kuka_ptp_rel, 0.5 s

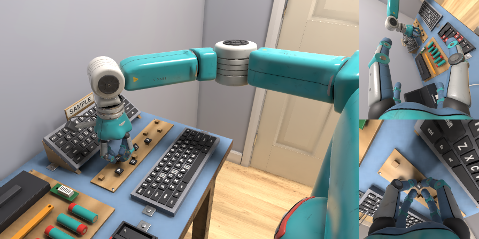R joints 76 37 -64 73 -100 91 -41, 552 -170 31, 0 0 -100, 1 -100 0, 18, tips 0 -16 123, 15 0 123, 0 15 123, -16 0 123. L joints 43 66 -11 118 -71 67 -130, 438 201 261, 27 -80 -53, -94 -12 -31, 126, tips 0 73 123, 73 0 123, 0 -73 123, -73 0 123. Torso joints 411. Base. Camera 190 218 501, 36 -73 -58, -89 -45 2

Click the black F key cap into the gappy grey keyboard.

R: PTP_REL {A1 -0.14, A2 -0.03, A3 -0.07, A4 -0.04, A5 -0.09, A6 -0.16, A7 -0.04}
R: GRIP(7.1)
R: SET_thumb({thumb_x 0.0, thumb_y 6.6, thumb_z 0.0})
R: SET_index({index_x -4.0, index_y 0.0, index_z 0.3})
R: SET_middle({middle_x 0.0, middle_y -4.0, middle_z 0.2})
R: SET_ring({ring_x 4.3, ring_y 0.0, ring_z 0.0})
